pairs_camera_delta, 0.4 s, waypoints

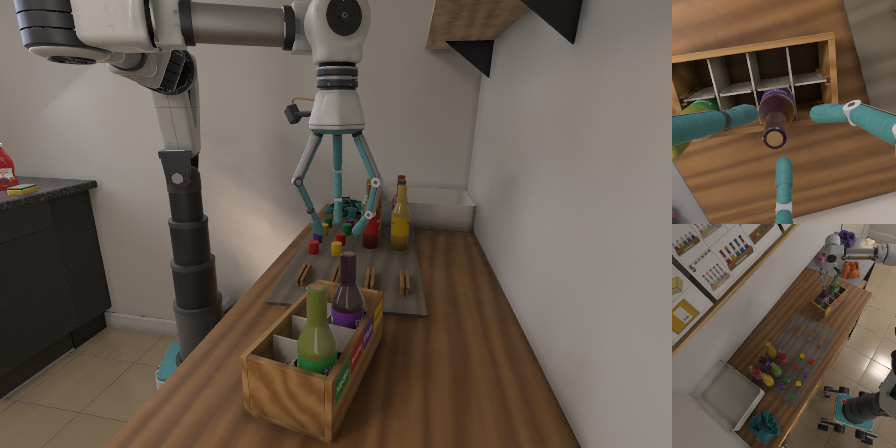R 3 1 582, 1 95 31, 86 -16 48, 52, tips 0 -32 199, 28 16 199, -28 16 199. Base. Camera 427, 1 -95 -30

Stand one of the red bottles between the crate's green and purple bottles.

position x=+31 y=-58 z=+147 rotation rx=+0.1 ry=-5.6 rz=-1.5 grip=-1 thumb thumb_x=+0 thumb_y=+0 thumb_z=+0 index index_x=+0 index_y=+0 index_z=+0 middle middle_x=+0 middle_y=+0 middle_z=+0 | base forward=+0 left=+0 turn_left=+0.0
